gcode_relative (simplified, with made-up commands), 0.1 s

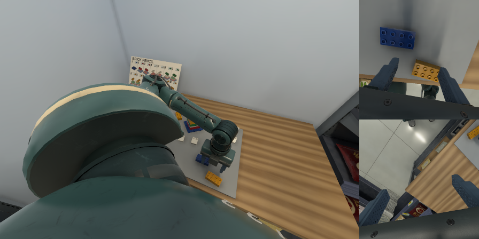R 346 -102 388, 0 0 -100, 0 100 0, 110. L 315 222 72, 0 1 -100, 50 -87 -1, 70. Base. Head 60 43. Camera 70 72 572, 36 63 -69, 87 -50 0

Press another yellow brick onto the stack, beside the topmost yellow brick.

T2 G91 G1 X-3.8 Y-11.9 Z-4.6 A-0.3 B0.2 C-1.7 S69.7
